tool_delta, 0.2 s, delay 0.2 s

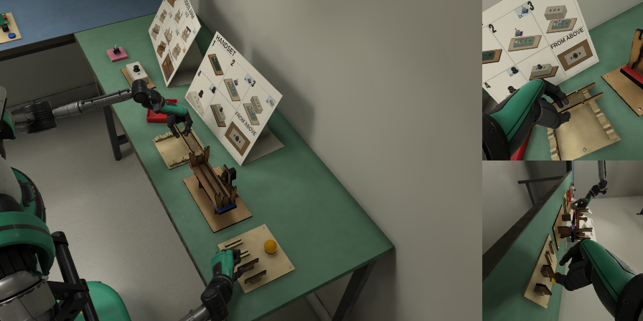R 34 1202 661, 60 66 45, -47 -16 87, 7, tips 15 31 124, 15 63 125, 7 43 74, -10 40 66, -21 39 60. L -168 1195 1173, 13 97 -22, -88 0 -48, 13, tips 15 -32 125, 24 -60 125, 6 -61 126, -10 -40 66, -22 -39 59. Base. Camera 1266, 3 75 66, 100 -4 0

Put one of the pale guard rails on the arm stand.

R500500500500500500501t500500500i500500500m500500500r500500500l500500500 L498499505500500500501t500500499i500499500m500500500r500500500l500500500 B500500500
